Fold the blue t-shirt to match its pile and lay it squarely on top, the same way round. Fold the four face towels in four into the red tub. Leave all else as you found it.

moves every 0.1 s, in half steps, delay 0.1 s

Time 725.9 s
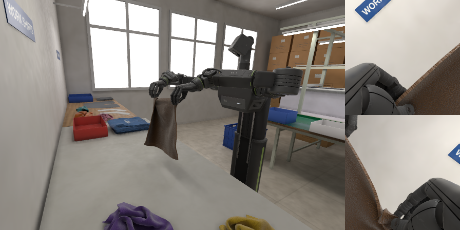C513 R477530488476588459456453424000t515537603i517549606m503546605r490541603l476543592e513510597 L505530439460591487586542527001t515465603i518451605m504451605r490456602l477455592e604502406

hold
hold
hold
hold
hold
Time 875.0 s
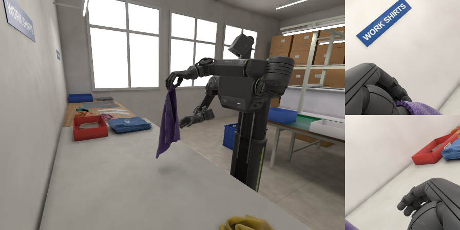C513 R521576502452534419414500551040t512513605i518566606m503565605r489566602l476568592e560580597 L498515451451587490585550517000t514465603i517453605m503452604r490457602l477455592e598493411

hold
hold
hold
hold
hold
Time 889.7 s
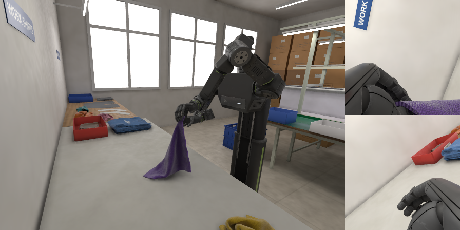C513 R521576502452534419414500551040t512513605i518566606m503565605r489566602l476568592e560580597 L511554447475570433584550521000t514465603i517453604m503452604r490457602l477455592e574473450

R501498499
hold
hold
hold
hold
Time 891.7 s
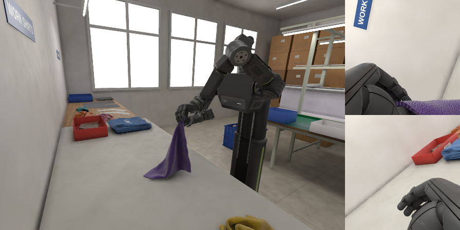C513 R521575502452534419414500551040t512513605i518566606m503565605r489566602l476568592e560580597 L511554447475570433584550522000t514465603i517453604m503452604r490457602l477455592e574473451

hold
hold
hold
hold
hold
hold
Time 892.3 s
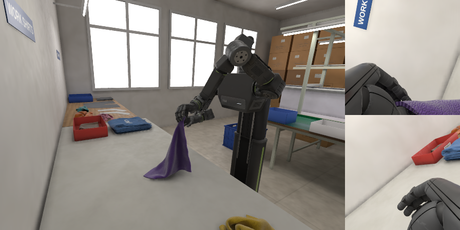C513 R521575502452534419414500551040t512513605i518566606m503565605r489566602l476568592e560580597 L511554447475570433584550522000t514465603i517453604m503452604r490457602l477455592e574473451

hold
hold
R508510483503502497500e521516476 L501498501507500504500
R513520466507502496500t500498500i500501500m500502500r500501500l500502500e541530454 L497494503511500508500
R516528452508504494500e557540435 L497492503517502511500
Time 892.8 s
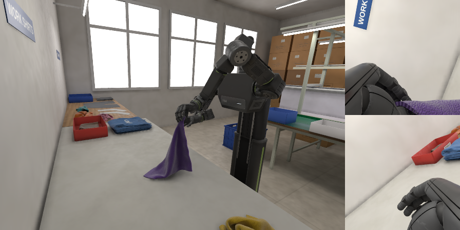C513 R521577500452536420414500551040t512513605i518566606m503566605r489566602l476568592e563582594 L511554448474571435583551523000t514465603i517453604m503452604r490457602l477455592e575473450

R517530447511504494500r500502500e562538429 L497490500519502512500
R519532446511504494500i500501500e564532428 L497490500520502514500
R517532447513504493500t500498500i500502500m500501500r500502500l500501500e565526426 L497492503520502514500
R517532447511504491500e565522426 L496492504520502514500
R517532447511504491500i500502500m500502500r500502500l500502500e565516426 L494492506519502512500
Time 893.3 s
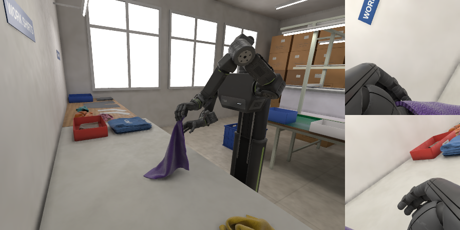C513 R524583490452543424416500554044t512511605i518568606m503568605r489568602l476570592e576588580 L510552448468576444579554528000t513465603i517453604m503452604r490457602l477455592e577473445

R517532447510504493500r500501500e562512427 L496490504519502512500
R517532447511504494500t500499500i500501500m500502500r500501500e561506428 L496490504519502512500
R516532449511504494500i500501500r500501500e558502428 L497492503520502514500
R516532449511504494500t500498500i500502500r500502500l501501500e541498431 L496492504520502514500
R517532447510504493500m500501500e510498438 L496492504520502514500
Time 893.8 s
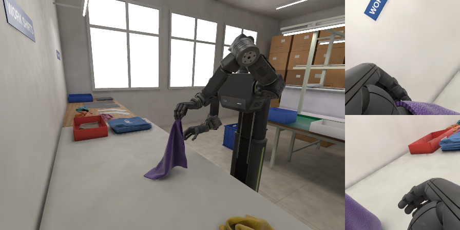C513 R527590479452551429417500556048t512510605i518569606m503570605r489570602l476572592e588590565 L508551449460580455575557535000t513465603i517453604m503452604r490457602l477455592e579473440

R516530452510504493500i500501500r500501500e485498447 L496492504519502512500e512516464
R512520464e478498462 L497494503514502508500
Re484498479
R504502496501500499500
hold
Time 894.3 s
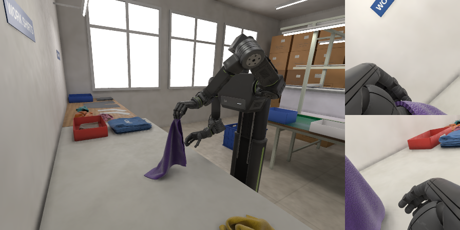C513 R529595471452557433419500558050t512508605i518571606m503571605r489571602l477573592e586590558 L507550450454582465571557540000t513465603i517453604m503452604r490457602l477455592e581475435

hold
hold
hold
R500500500
L500500503
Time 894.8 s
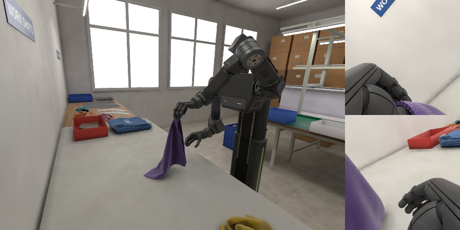C513 R529595471452557433419500558050t512508605i518571606m503571605r489571602l477573592e586590558 L507550450454582465571557540000t513465603i517453604m503452604r490457602l477455592e581475435

R499500501
hold
hold
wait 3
R500490489497500503500t500501500i500498500m500499500r500498500l500499500e480500492
R500480477492500506500t501505500r500497500l500497500e464498485
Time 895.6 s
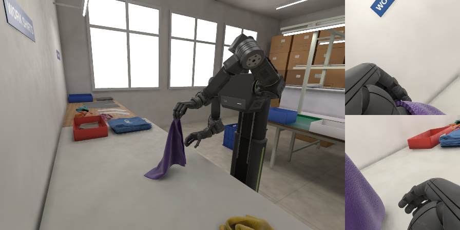C513 R529595471452556433419500558049t512508605i518570606m503570605r489570602l477572592e585590558 L507550450454582465571557540000t513465603i517453604m503452604r490457602l477455592e581476436

R495472468489500509500t500502500m500498500r500498500l500498500e459496480
R495468465486498509500t500503500r500497500l500497500e464494477
R495466465486498509500t500509499i500495500m500496500e470494474
R496466463486498509500t500503500i500496500m500496500r500496500l500497500e473494474
R496466463486498509500t500505499m500498499e473494471
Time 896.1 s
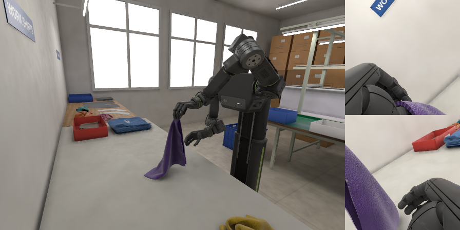C513 R528589464450548428418500558038t513516604i518566606m503567605r489567602l477568592e578589554 L507550450454582465571557540000t513465603i517453604m503452604r490457602l477455592e581476436

R496468463487498510500t500499500i500498500m500498500e473492471
R496468463487498510500t500502500i500498500m500499500r500498500l500498500e473492471
R496470466489498509500t501508499i500494499m500497500e474490472
R498476476492498506500t500501500i500498500m500499500e480492481
R500486489494500503500t500498500i500501500m500499500
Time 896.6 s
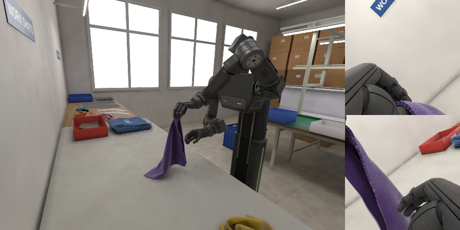C513 R527583456448539424418500557029t513521604i518561605m503564605r489564602l477566592e573587548 L507550450454582465571557540000t513465603i517453604m503452604r490457602l477455592e581475436

Ri500502500
hold
hold
R501484499496498502500
R501470493492498506500
R500460489490498507500
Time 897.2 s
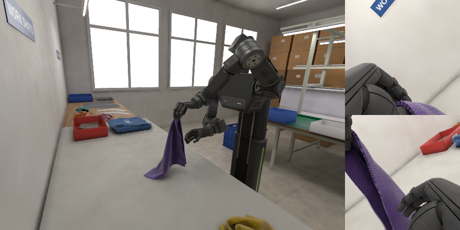C513 R526581456447537423418500557035t513516604i518563605m503564605r489564602l477566592e572587547 L507550450454582465571557540000t513465603i517453604m503452604r490457602l477455592e581475436

R497460489489498509500e481494488
R494464489489498509500e474492489
R491470489487498507500e469492489
R490478487487498507500e469492492
R487484488487500507500e469492492
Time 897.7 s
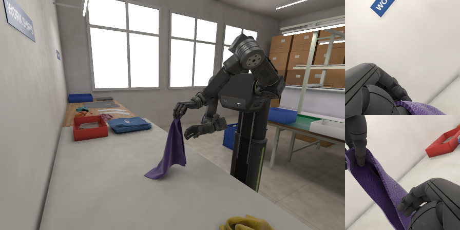C513 R525574453447527420417500556035t513516604i518563605m503564605r489564602l477566592e568585545 L507550450454582465571557540000t513465603i517453604m503452604r490457602l477455592e581476436

R480490486492500506500e467490491
R476496485e464486488
R467500482e457482484
R464502480e453478483
R461504480e456478483
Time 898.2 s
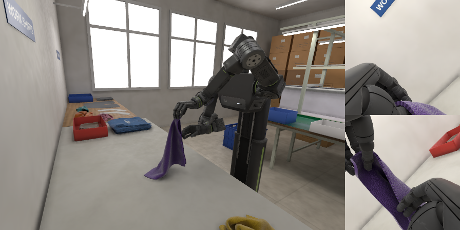C513 R520572449446522419417500555035t513516604i518563605m503564605r489564602l477566592e560583543 L507550450454582465571557540000t513465603i517453604m503452604r490457602l477455592e581475436

R466504481e461480482
R476508482501500499500e470482485
R486512483e476484485
R493518482504500498500e483486483
R495524479e485486481
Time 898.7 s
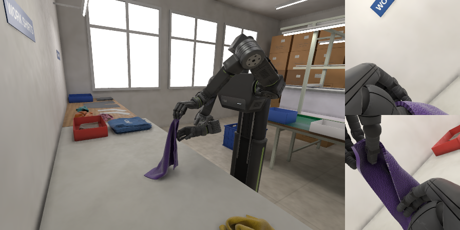C513 R514575444446523419417500556035t513516604i518563605m503564605r489564602l477566592e554579540 L507550450454582465571557540000t513465603i517453605m503452604r490457602l477455592e581475436

R500528477504498498500e491488480
R502532480503498497500e494488480
R505534483504498496500e494490483
R505534486506500494500e494490483
R507534487507498496500e494490483
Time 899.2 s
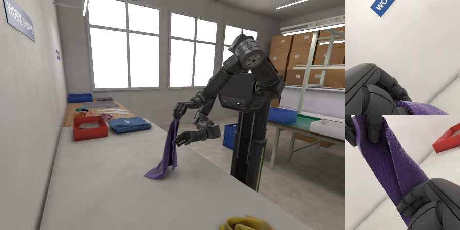C513 R514581440447526419416500555035t513516604i518563605m503564605r489564602l477566592e553577536 L507550450454582465571557540000t513465603i517453604m503452604r490457602l477455592e581475436

R505536489507498496500e494490486
R505540489507498496500e494490486
R504542490507498496500e497490486
R505544491507498496500e495490485
R505542491507498496500e493488485
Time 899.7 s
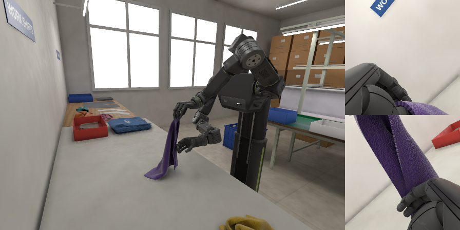C513 R515589438448531420416500554035t513516604i518563605m503564605r489564602l477566592e552575533 L507550450454582465571557540000t513465603i517453605m503452604r490457602l477455592e581475436

R504530496e493490487
hold
hold
hold
hold
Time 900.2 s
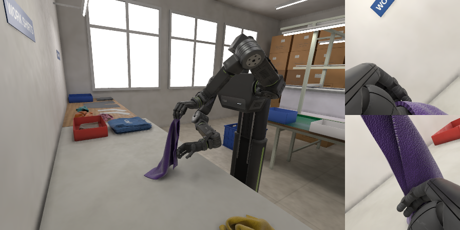C513 R516594437449534421416500554035t513516604i518563605m503564605r489564602l477566592e551574532 L507550450454582465571557540000t513465603i517453605m503452604r490457602l477455592e581475436

hold
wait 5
R504498504t500499500i500501500r500501500l500501500
R514500517501500499500t500498500m500501500e510514515
R526502531503498497500t500497500i500503500m500502500r500502500l500502500e520526531
R532504542r500502500e529536545
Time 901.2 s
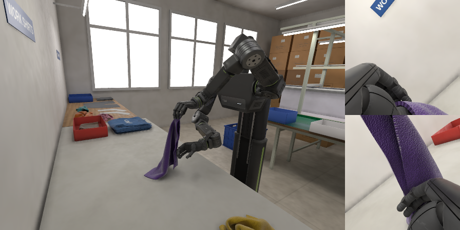C513 R517594438450535421415500553037t513515604i518564605m503564605r489565602l477567592e552576534 L507550450454582465571557540000t513465603i517453604m503452604r490457602l477455592e581475436

R532502547504498498500t500497500i500503500m500502500r500503500l500502500e532536547
R529502550506498497500m500502500r500502500e535534550
R528502549506496497500t500497500i500502500m500503500r500502500l500503500e538532550
R522504549506496497500m500502500e539530549
R518502548504496498500t500498500i500502500m500502500r500502500l500503500e538528547
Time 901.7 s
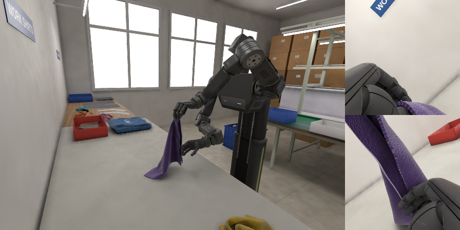C513 R523595448453539421414500551044t512511604i518567605m503568605r489568602l477570592e560583544 L507550450454582465571557540000t513465603i517453605m503452604r490457602l477455592e581475436

R512500548504496498500t500497500i500503500m500503500r500503500l500503500e536524549
R511498546506494497500m500502500l500502500e536522549
R507498548507492498500t500496500i500505500m500504500r500505500l500502500e536520552
R504498551508490497500t500498500i500502500m500502500r500502500e535518553
R501498551507490498500t500495500i500505500m500505500r500505500l500504499e534514554
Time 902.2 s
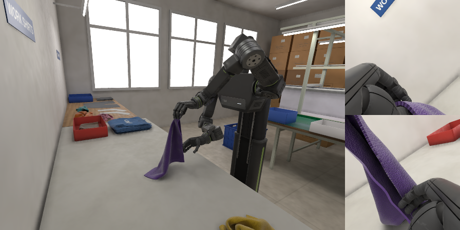C513 R525595456457543421412500548051t512508604i518572605m503571605r489572602l477574592e567587555 L507550450454582465571557540000t513465603i517453604m503452604r490457602l477455592e581476436

R498498554506490497500t500498500i500501500m500502500r500502500l500502500e531512555
R495498554506490497500t500494500i500506500m500506500r500506500l500505498e520508555
R494498555507490496500t500498500i500502500m500502500r500502500l500501500e504504556
R491498555508490497500t500494500i500506500m500506500r500506500l500505498e490498557
R488498555508490497500t500498500i500501500m500502500r500501500l500503499e481496560
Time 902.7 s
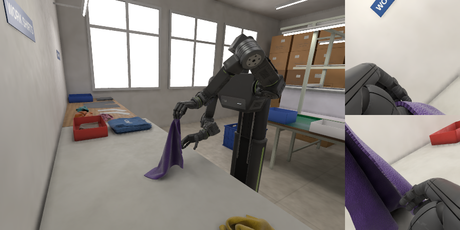C513 R524595468465549420408500540062t512502604i518577605m503577605r489577602l477577591e570589567 L507550450454582465571557540000t513465603i517453605m503452604r490457602l477455592e581476436

R483498556507490498500t500493500i500506500m500506500r500506500l500506497e476492560
R483498553506492497500e476490557
R488498538504494498500
R493498521l499503499
hold
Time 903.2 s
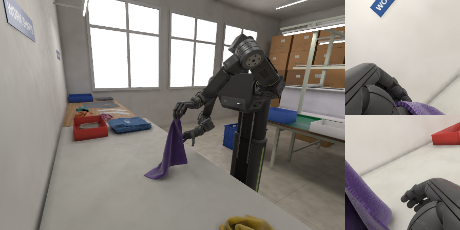C513 R521595477470553420406500535075t512495604i518583605m503583605r489583602l478581589e567587577 L507550450454582464571557540000t513465603i517453605m503452604r490457602l477455592e581475436

hold
hold
hold
hold
hold
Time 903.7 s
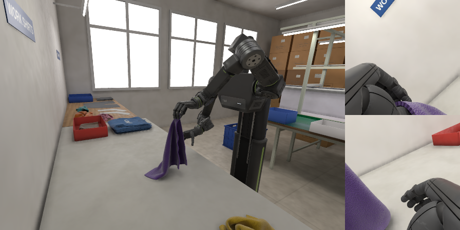C513 R521595477470553421406500535075t512495604i518583605m503583605r489583602l476583588e566587577 L507550450454582465571557540000t513465603i517453605m503452604r490457602l477455592e581475436

hold
hold
hold
hold
hold
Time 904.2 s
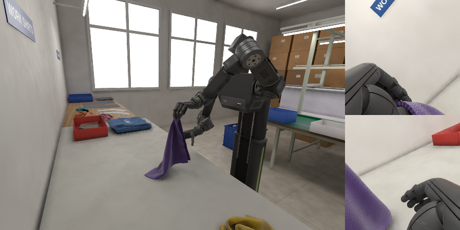C513 R521595477470553421406500535075t512495604i518583605m503583605r489583602l476583588e566587577 L507550450454582465571557540000t513465603i517453605m503452604r490457602l477455592e581475436

hold
hold
hold
hold
hold
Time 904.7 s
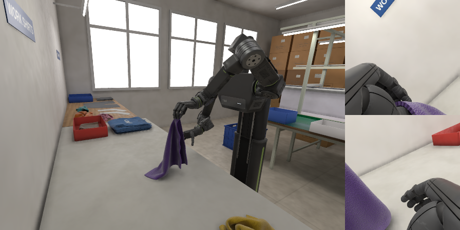C513 R521595477470553421406500535075t512495604i518583605m503583605r489583602l476583588e566587577 L507550450454582465571557540000t513465603i517453605m503452604r490457602l477455592e581475436

hold
hold
hold
hold
hold
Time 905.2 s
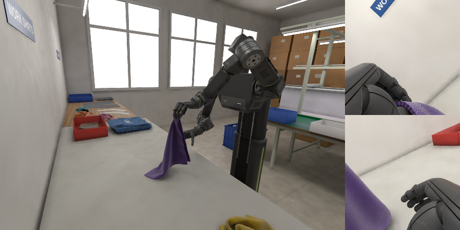C513 R521595477470553421406500535075t512495604i518583605m503583605r489583602l476583588e566587577 L507550450454582465571557540000t513465603i517453605m503452604r490457602l477455592e581475436

hold
hold
hold
hold
hold
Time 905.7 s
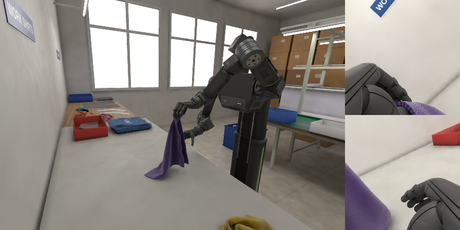C513 R521595477470553421406500535075t512495604i518583605m503583605r489583602l476583588e566587577 L507550450454582464571557540000t513465603i517453605m503452604r490457602l477455592e581475436

hold
hold
hold
hold
hold
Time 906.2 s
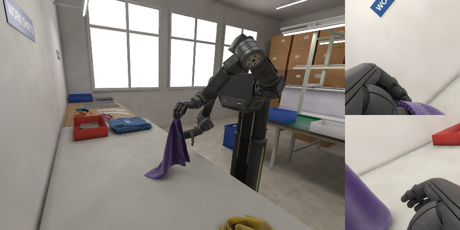C513 R521595477470553421406500535075t512495604i518583605m503583605r489583602l476583588e566587577 L507550450454582465571557540000t513465603i517453605m503452604r490457602l477455592e581475436

hold
hold
hold
hold
hold
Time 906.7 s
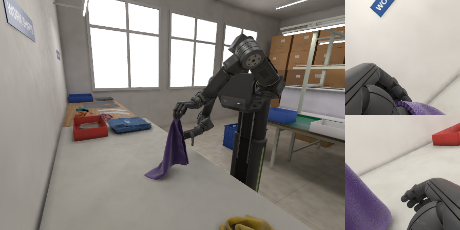C513 R521595477470553421406500535075t512495604i518583605m503583605r489583602l476583588e566587577 L507550450454582465571557540000t513465603i517453604m503452604r490457602l477455592e581475436

hold
hold
hold
hold
hold
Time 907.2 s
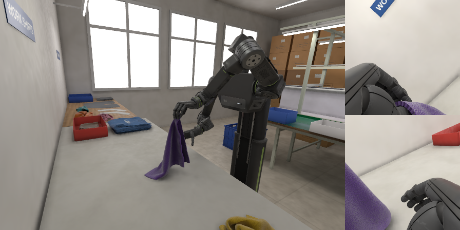C513 R521595477470553421406500535075t512495604i518583605m503583605r489583602l476583588e566587577 L507550450454582464571557540000t513465603i517453604m503452604r490457602l477455592e581475436

hold
hold
hold
hold
hold
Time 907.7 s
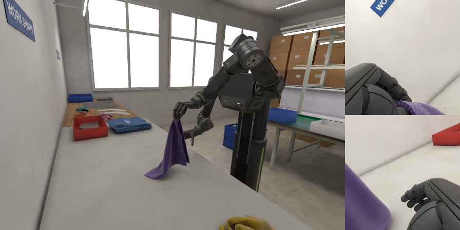C513 R521595477470553421406500535075t512495604i518583605m503583605r489583602l476583588e566587577 L507550450454582464571557540000t513465603i517453605m503452604r490457602l477455592e581475436

hold
hold
hold
hold
hold
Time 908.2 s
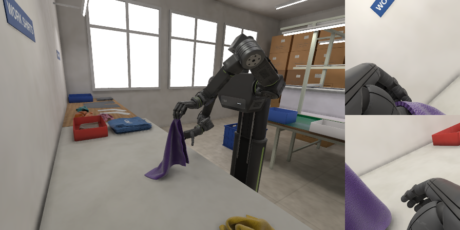C513 R521595477470553421406500535075t512495604i518583605m503583605r489583602l476583588e566587577 L507550450454582464571557540000t513465603i517453605m503452604r490457602l477455592e581475436

hold
hold
hold
hold
hold
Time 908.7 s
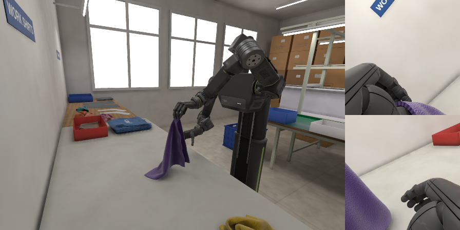C513 R521595477470553421406500535075t512495604i518583605m503583605r489583602l476583588e566587577 L507550450454582465571557540000t513465603i517453605m503452604r490457602l477455592e581475436

hold
hold
hold
hold
hold
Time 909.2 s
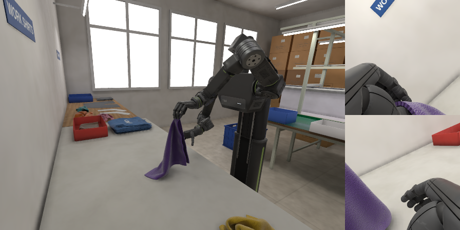C513 R521595477470553421406500535075t512495604i518583605m503583605r489583602l476583588e566587577 L507550450454582465571557540000t513465603i517453605m503452604r490457602l477455592e581475436

hold
R511496497511492505500t501504501i500498500m500499500r500499500l500499500e508504494
R522492491523486511500t501509501i500495501m500498500r500497500l500498501e515506490
R531490488531480513500t500502500i500499500m500499500e522506483
R532488487534478516500t500507501i500497501m500498500r500497500l500498501e524506481
R531490485534476516500t500499499i500500499m500498500l500501500e525506480
R529490484534476516500t500502500i500499500m500499500r500497500l500497501e521506478
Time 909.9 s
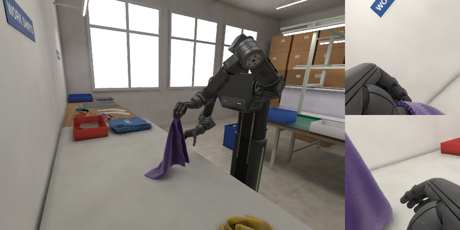C513 R526594475474565429403486522065t513502605i518579606m503581605r489580602l477581589e570588574 L507550450454582464571557540000t513465603i517453605m503452604r490457602l477455592e581475436

R529492484534476516500t500508500i500497500m500498500e508504477
R528492485534476516500t500502500i500497500m500495500r500497500l500497501
R527492484536476518500t500502500i500498500m500499500l500499500
R527494484536476518500t500506500i500496500m500497500r500497500l499500500
R524494481534476516500t500500499i500497500m500497500l500501500e490498473
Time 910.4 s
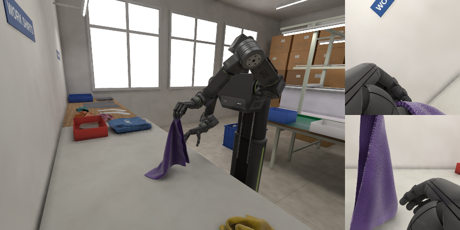C513 R531593473477577441404473502059t513505605i518576606m503577605r489577602l477575592e570589570 L507550450454582465571557540000t513465603i517453605m503452604r490457602l477455592e581476436

R524496481534476516500t500502500i500498500m500498500r500496500l499500500e504500470
R521494481534476516500t500498500m500498500r500498500e515502467
R521494481534478516500t500502500r500497500l500498500e522504466
R518496481534478516500t500509499i500496500m500498500r500498500e523502464
R517496480534478516500t500501500i500497500m500496500r500498500e523502464
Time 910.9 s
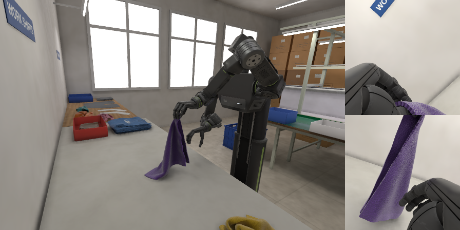C513 R536593469475588459410464477052t513509605i518573606m503574605r489572602l477573592e572589564 L507550450454582464571557540000t513465603i517453604m503452604r490457602l477455592e581476436

R515498481534476519500t500503500i500497500m500497500e523500467
R514498480533476521500t500496500m500497500e523500470
R514500480530478523500e523500473
R514500480529478522500r500499500l500499500e522498474
R514502480529478522500t500499500e509498476
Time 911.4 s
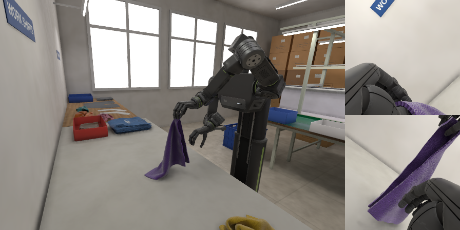C513 R538593465467591476421459454049t513509605i518570606m503571605r489571602l477573592e577589558 L507550450454582465571557540000t513465603i517453604m503452604r490457602l477455592e581476436

R511502480529478522500e495496479
R511504480527478523500i500499500e494498480
R511504480527478523500e491496480
R511506480529478522500
R508506480529478522500i500501500
